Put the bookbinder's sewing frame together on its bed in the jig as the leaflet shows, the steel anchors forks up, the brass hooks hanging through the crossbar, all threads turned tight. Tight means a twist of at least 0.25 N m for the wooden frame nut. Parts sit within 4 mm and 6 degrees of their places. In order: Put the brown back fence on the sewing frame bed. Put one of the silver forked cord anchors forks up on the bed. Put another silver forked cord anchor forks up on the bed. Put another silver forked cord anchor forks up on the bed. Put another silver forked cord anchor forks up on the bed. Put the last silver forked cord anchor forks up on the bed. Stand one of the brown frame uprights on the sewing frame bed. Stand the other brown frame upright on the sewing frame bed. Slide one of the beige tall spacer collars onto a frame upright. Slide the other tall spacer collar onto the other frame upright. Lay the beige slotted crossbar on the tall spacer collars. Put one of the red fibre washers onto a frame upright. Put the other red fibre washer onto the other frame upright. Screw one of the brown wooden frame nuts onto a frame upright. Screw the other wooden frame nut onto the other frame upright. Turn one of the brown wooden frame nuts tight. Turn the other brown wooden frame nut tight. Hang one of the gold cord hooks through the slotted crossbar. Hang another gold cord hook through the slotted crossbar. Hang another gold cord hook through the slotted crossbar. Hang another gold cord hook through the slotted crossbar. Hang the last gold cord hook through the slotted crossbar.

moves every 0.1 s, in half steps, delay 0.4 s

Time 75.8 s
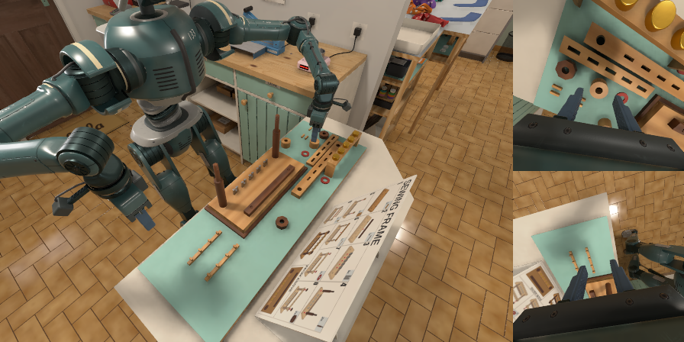C548 R434621324504600503423502564042e358579331 L553663441500600500459500409054e537590513

hold
R503500500 L500516500
L498530501498498501500
L498534501
L500530500
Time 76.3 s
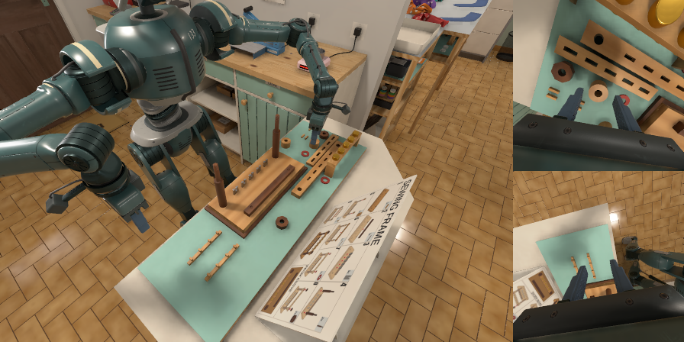C548 R433620322501600499422501563042e359579330 L553665441500600500458500409054e537592512

L500516500
hold
L500500500
L500500500500500500460
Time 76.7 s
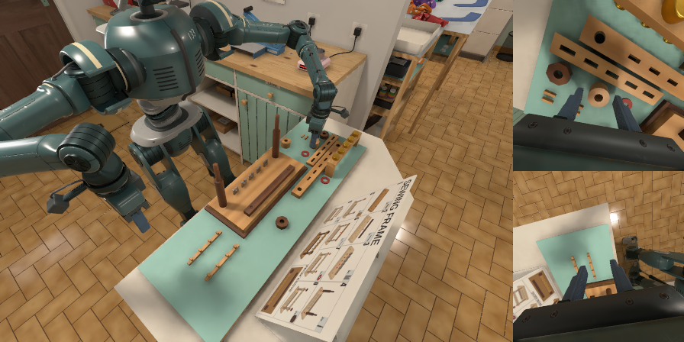C548 R433620322501600499422501563042e359579330 L553670441499600499459499409054e537594512

L500500500500500500460
L500500500500500500460
L500500500500500500460
hold
